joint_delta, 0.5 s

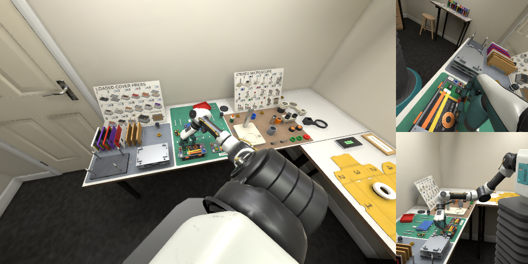R joints 14 37 81 73 -86 -56, 414 -362 824, -18 11 -98, 56 83 -1, 4, tips 18 33 106, 19 60 107, 6 43 74, -10 40 66, -22 39 60. Torso joints 405. Base. Head -47 49. Camera 49 -62 1504, 45 -48 -76, -73 -69 1

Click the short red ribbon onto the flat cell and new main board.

R494496500497506496501t500499500i500501500m500500500r500500500l500500500
